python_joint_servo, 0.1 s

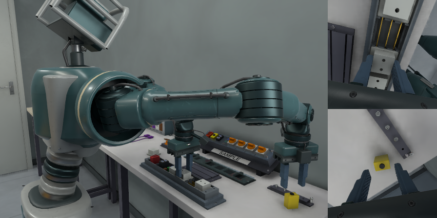R joints 103 59 -118 78 -80 76 -48, 510 -420 930, 0 0 -100, 90 -43 0, 46. L joints 91 -8 -103 90 -89 77 8, 336 -125 903, 1 0 -100, -100 0 -1, 35. Torso joints 401. Base. Camera -203 -780 1288, 56 81 -18, 82 -57 -1
right.servo_j([1.805, 1.023, -2.053, 1.365, -1.391, 1.320, -0.832])
right.gripper.move(0.046)
left.servo_j([1.594, -0.139, -1.793, 1.573, -1.555, 1.349, 0.141])
left.gripper.move(0.035)
torso.move(0.401)
base.move(0.000, 0.000, 0.000)

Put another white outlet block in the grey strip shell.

right.servo_j([1.805, 1.023, -2.053, 1.364, -1.391, 1.320, -0.833])
left.servo_j([1.589, -0.141, -1.798, 1.570, -1.560, 1.344, 0.141])
left.gripper.move(0.001)
